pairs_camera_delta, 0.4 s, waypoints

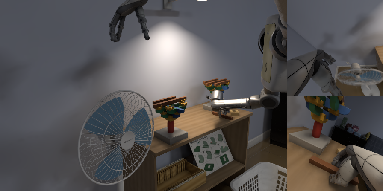R 602 147 1712, 5 87 49, 83 -31 47, 29, tips 15 28 134, 26 73 136, 7 74 135, -11 43 71. L -43 -211 799, 5 97 25, 94 4 -35, 104, tips 9 10 133, 25 -112 135, 6 -113 135, -11 -113 131. Base. Camera 629, -5 -97 -26

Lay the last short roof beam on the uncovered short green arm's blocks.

R: position x=+0 y=+2 z=+0 rotation rx=+0.0 ry=-0.7 rz=-0.1 grip=-8 thumb thumb_x=+0 thumb_y=+4 thumb_z=+1 index index_x=+0 index_y=-6 index_z=+0 middle middle_x=+0 middle_y=-5 middle_z=+0 ring ring_x=+0 ring_y=+0 ring_z=-1 | L: position x=+0 y=+0 z=+1 | base forward=+1 left=+0 turn_left=+0.0
